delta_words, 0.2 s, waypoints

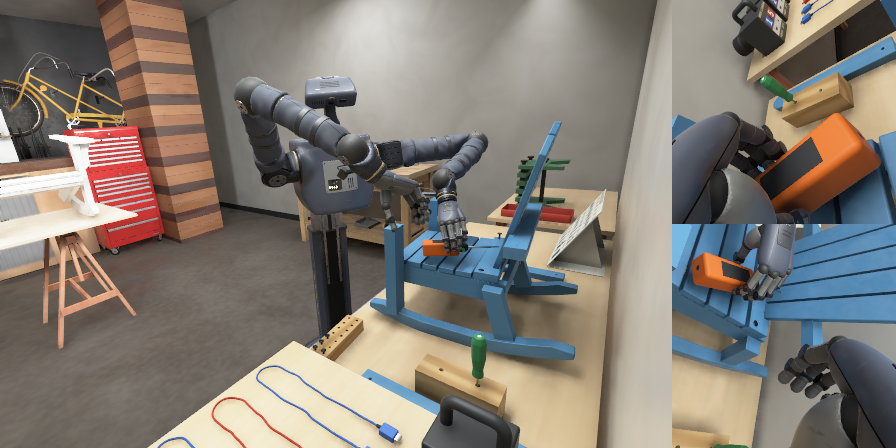R 155 252 772, 20 92 -35, 87 0 49, 63, tips 15 8 124, 21 86 125, 4 86 125, -12 87 122, -26 82 111. L 321 394 949, 12 98 -14, 25 11 96, 36, tips 15 -23 124, 21 -74 125, 4 -74 125, -12 -75 122, -27 -71 109. Base. Camera 664, -2 30 95, 100 7 0

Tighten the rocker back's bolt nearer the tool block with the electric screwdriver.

R right 0 close 1t500500500i500500500r500500500l499504499 L left 1 down 1 away 10 cw 9 close 15t501468489i499518495m500509497r500505499l500499500 B500500500
